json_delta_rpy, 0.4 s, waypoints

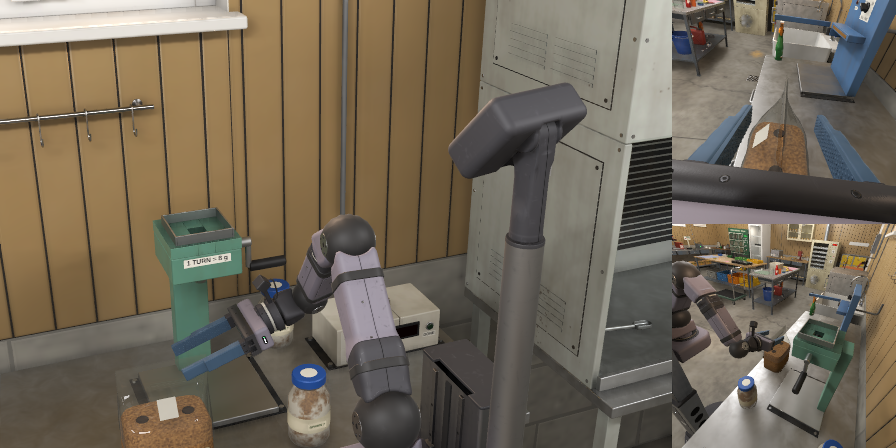R 279 -424 255, 94 -3 -34, -4 -100 -1, 84. Camera 611 1053 1185, -37 -84 -40, -92 40 1

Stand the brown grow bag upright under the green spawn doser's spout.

{"arm": {"position": {"x": 50.2, "y": -2.9, "z": -19.4}, "rotation": {"roll": -0.1, "pitch": 0.3, "yaw": -0.2}, "grip": 0.37}}
